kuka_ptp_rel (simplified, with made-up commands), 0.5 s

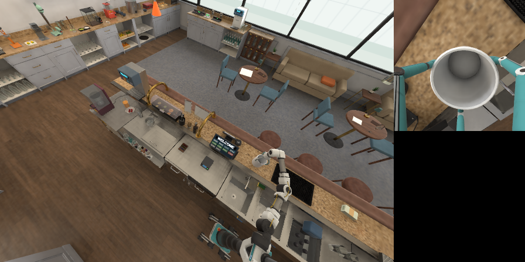R joints 94 105 -78 47 -105 94 19, 159 -917 170, 2 -12 -99, -19 97 -13, 118, tips 0 -57 199, 63 38 199, -54 36 200. Torso joints 518. Base. Camera 627 84 1662, 23 -49 -84, -83 -55 9

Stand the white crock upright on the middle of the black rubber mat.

PTP_REL {A1 -0.45, A2 -0.14, A3 0.35, A4 0.25, A5 0.44, A6 1.39, A7 0.28}
GRIP(102.8)
SET_thumb({thumb_x 1.0, thumb_y -2.2, thumb_z 1.2})
SET_index({index_x -1.1, index_y 1.0, index_z 1.0})
SET_middle({middle_x -1.0, middle_y 1.5, middle_z 1.0})
